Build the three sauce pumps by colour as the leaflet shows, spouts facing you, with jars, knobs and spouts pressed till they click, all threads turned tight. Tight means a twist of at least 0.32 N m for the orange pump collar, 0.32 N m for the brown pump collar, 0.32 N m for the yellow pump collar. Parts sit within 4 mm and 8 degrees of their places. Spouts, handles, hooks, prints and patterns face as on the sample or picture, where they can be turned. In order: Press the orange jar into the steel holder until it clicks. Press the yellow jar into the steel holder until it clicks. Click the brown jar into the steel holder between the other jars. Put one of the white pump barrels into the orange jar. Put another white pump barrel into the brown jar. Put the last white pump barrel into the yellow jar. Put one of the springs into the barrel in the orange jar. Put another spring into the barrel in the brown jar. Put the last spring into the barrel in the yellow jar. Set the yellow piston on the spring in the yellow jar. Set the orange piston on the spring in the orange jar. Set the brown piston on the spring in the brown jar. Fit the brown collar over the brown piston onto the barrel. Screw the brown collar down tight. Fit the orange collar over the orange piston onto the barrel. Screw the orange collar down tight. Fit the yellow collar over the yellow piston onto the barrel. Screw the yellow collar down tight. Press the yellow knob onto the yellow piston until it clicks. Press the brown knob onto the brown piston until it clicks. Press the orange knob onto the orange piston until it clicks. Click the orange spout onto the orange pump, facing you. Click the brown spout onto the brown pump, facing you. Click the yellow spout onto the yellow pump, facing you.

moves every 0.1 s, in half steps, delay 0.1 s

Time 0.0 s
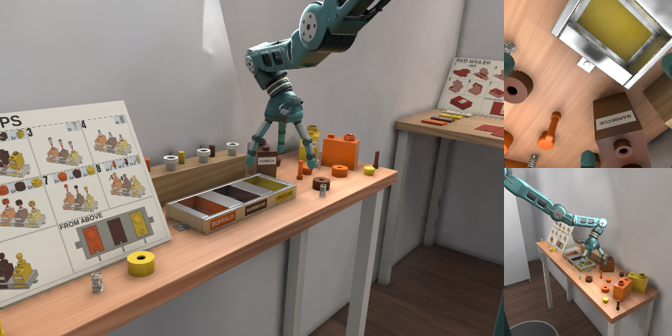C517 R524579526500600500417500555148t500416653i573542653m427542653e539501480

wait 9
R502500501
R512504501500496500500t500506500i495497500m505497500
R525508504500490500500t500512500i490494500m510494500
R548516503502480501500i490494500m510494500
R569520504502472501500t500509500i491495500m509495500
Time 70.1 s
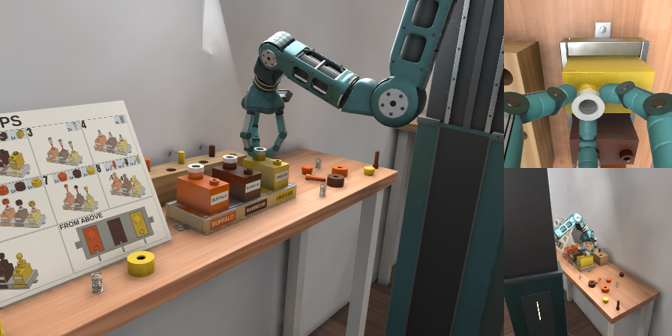C517 R510572514498600500532501405028t500478652i519511653m481511652e572533467

Rt500497500i502501500m497502500
Rt500494500i506504500m494504500
Rm494504501
Rt500496500m496502501
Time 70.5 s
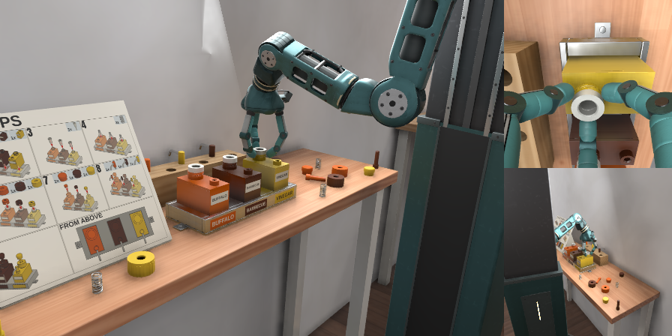C517 R510572514499600500532500405035t500474652i522513652m478513652e572533467

Rt500498500
hold
R500490500t500504500i496498500m504498500
R500472500
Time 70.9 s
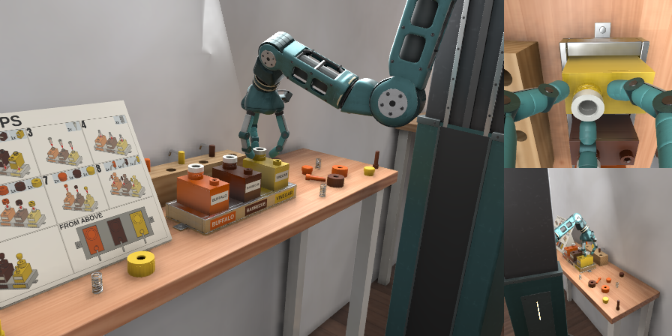C517 R510572514499600500532500405044t500470652i526515652m474515652e572533467

R504458505500502500500m504497500
R511458516498504499500t500504500i496498500m504498500
R527470535498508499500t500501500i497498499m503498499
R544486558500510497500t500506498i491495497m509495497
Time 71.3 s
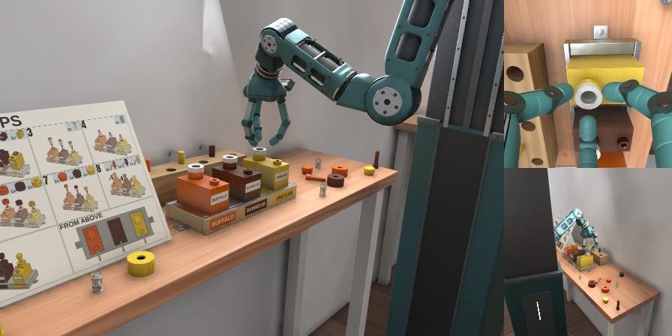C517 R511564516499600500530500405033t500476652i522513652m478512652e570532468

R558504576501510498500t500500501i499500500m501499500
R567518585501512498500t500505498i494496497m507496497
R570528587501512498500t500499502i503501502m497502502
R570532587501512498500t500500501
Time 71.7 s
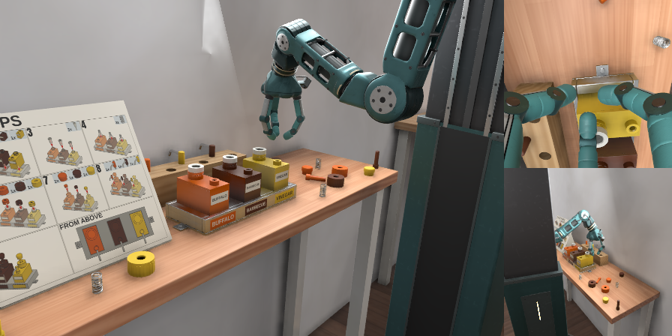C517 R523566532500600499522500402023t500479651i517510650m484509651e571532471

R568534586501510498500t500498501m496502502
R568534586500510500500
R570534587502510501500
R570534587503510500500
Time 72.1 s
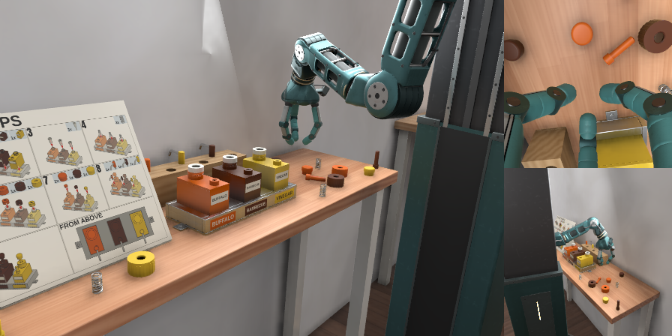C517 R537573550500600499515499401028t500478652i519511652m480511652e573531477

R568538583503510500500
R564542578501510498500
R555542563501510498500
R537540545
